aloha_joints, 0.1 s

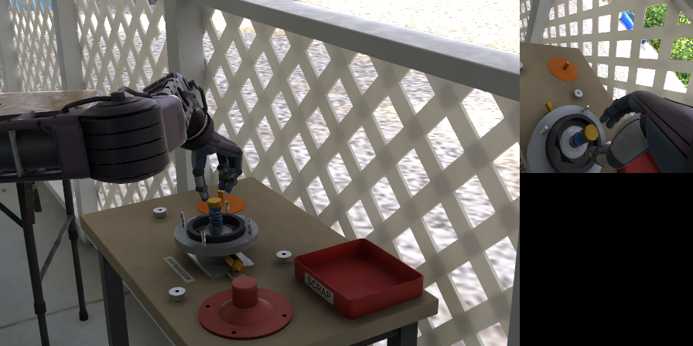R joints 112 68 -115 115 67 -57 51, 505 -264 131, 0 -1 -100, 100 5 0, 35, tips 13 15 104, 20 63 105, 6 63 105, -8 34 56, -18 33 50. Torso joints 626. Base. Camera -300 -1114 613, 68 64 -36, 67 -74 -3
[1.956, 1.193, -1.999, 2.003, 1.171, -1.004, 0.892, 0.43, 0.013, 0.015, 0.104, 0.020, 0.063, 0.105, 0.006, 0.063, 0.105, -0.008, 0.034, 0.056, -0.018, 0.033, 0.050, 0.626, 0.000, 0.000, 0.000]

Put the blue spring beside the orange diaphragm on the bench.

[1.906, 1.165, -2.029, 1.989, 1.114, -0.932, 0.920, 0.43, 0.012, 0.016, 0.105, 0.020, 0.062, 0.105, 0.005, 0.062, 0.105, -0.008, 0.033, 0.055, -0.018, 0.033, 0.050, 0.626, 0.000, 0.000, 0.000]
